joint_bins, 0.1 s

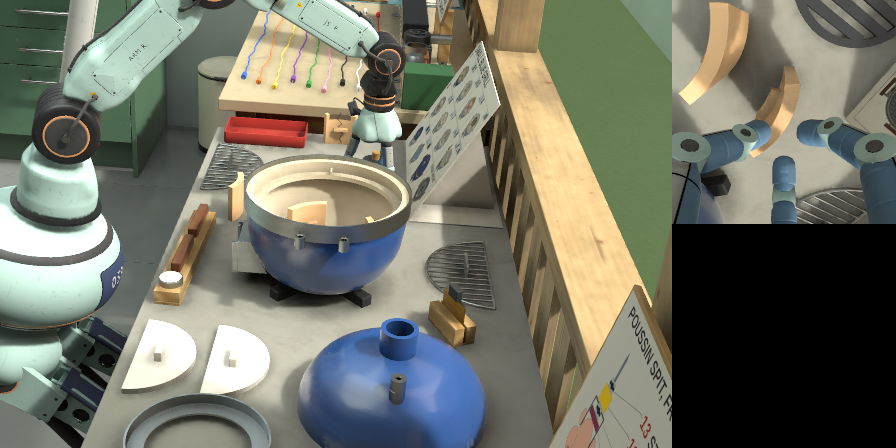R joints -14 26 84 -2 58 11, 520 130 101, 0 1 -100, 100 5 0, 23, tips 0 -20 147, 17 10 146, -17 10 146. Torso joints 160. Base. Camera 482 -1634 901, -1 89 -46, 100 5 6

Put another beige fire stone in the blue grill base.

127 131 129 126 125 132 47 128 128 128 128 128 128 128 128 128 128 128 128 128
